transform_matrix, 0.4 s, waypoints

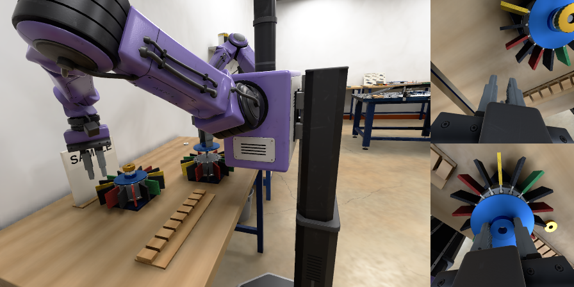R 297 -48 995, 0 0 -100, 84 -54 0, 38. L 430 331 1017, 0 0 -100, -60 -80 0, 19. Base. Camera -92 664 1231, 42 -86 -29, -90 -42 -7
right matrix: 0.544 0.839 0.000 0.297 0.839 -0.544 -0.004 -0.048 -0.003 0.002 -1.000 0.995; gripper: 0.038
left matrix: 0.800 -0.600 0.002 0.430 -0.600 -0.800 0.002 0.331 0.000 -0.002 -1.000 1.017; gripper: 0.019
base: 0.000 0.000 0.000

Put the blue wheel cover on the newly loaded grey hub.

right matrix: 0.544 0.839 0.000 0.298 0.839 -0.544 -0.004 -0.048 -0.003 0.002 -1.000 0.987; gripper: 0.028
left matrix: 0.800 -0.600 0.002 0.429 -0.600 -0.800 0.002 0.331 0.000 -0.002 -1.000 1.017
